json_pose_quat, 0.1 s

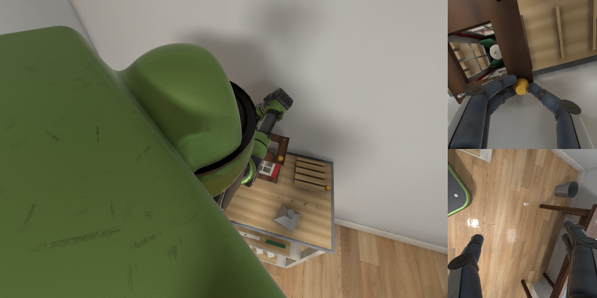R 340 -316 111, 40 -15 -90, 85 -31 43, 126, tips 0 -75 146, 12 74 147, -12 74 147. L 482 621 209, 3 -5 -100, -49 87 -6, 18, tips 0 18 145, 12 -18 146, -12 -16 147. Base. Head 68 55. Camera 62 69 998, 22 54 -82, 93 -38 0
{"right": {"position": [0.340, -0.316, 0.111], "rotation": [0.179, 0.800, 0.559, 0.125], "gripper": 0.126, "thumb": [0.000, -0.075, 0.146], "index": [0.012, 0.074, 0.147], "middle": [-0.012, 0.074, 0.147]}, "left": {"position": [0.482, 0.621, 0.209], "rotation": [0.006, -0.255, 0.967, -0.027], "gripper": 0.018, "thumb": [0.000, 0.018, 0.145], "index": [0.012, -0.018, 0.146], "middle": [-0.012, -0.016, 0.147]}, "base": [0.000, 0.000, 0.000], "head": [1.181, 0.952]}

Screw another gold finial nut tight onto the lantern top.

{"left": {"position": [0.484, 0.624, 0.211], "rotation": [0.001, 0.100, 0.995, -0.021], "gripper": 0.003, "thumb": [0.000, 0.011, 0.143], "index": [0.012, -0.014, 0.145], "middle": [-0.012, -0.012, 0.145]}}
